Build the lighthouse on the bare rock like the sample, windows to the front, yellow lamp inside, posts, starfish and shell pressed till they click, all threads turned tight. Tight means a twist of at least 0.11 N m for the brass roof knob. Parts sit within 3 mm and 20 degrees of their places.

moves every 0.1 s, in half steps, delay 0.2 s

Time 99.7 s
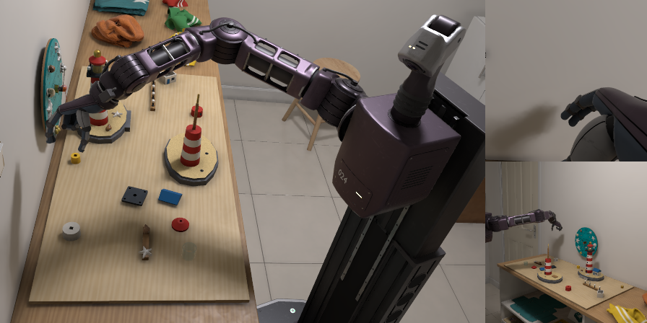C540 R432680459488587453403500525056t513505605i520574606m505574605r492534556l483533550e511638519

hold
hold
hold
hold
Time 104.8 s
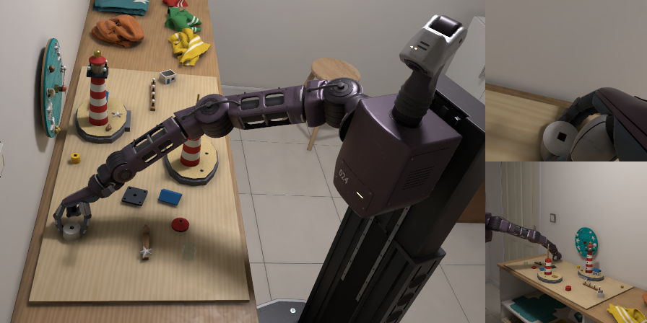C540 R431750459496587450400500508037t513513605i520563605m505564605r492533550l482533545e511680501

R511446502500504500500e482422528
R521440510499506498500e490428547
R533436514499512498500e508452576
R541434519500516500500e522474589
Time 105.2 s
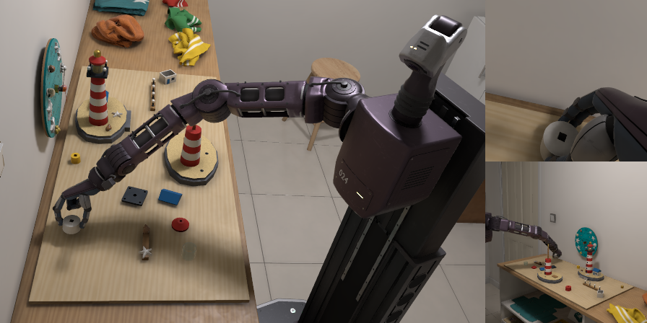C540 R432741460495587450400500510037t513513605i520563605m505564605r492534548l482534544e508668507

R543428522499520503500t501512498r500501499l500501499
R552420526501524502500t501513498i500494499m500494498
R562412529500528500500
R563412531500528500500r499501499
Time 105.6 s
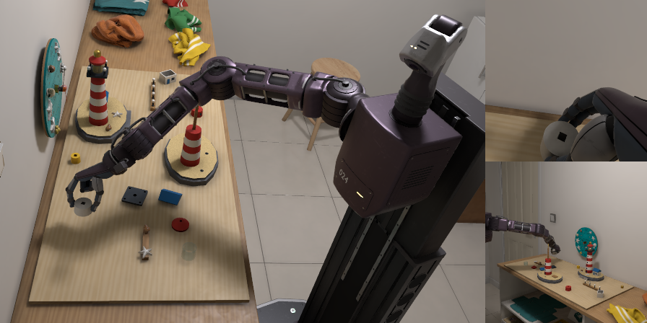C540 R439729464490587451402500521037t513514605i520563605m505564605r492535548l482534543e511664520

R558422527500524500500
R544444519500518500500
R528466510499510498500
R515484505501504497500
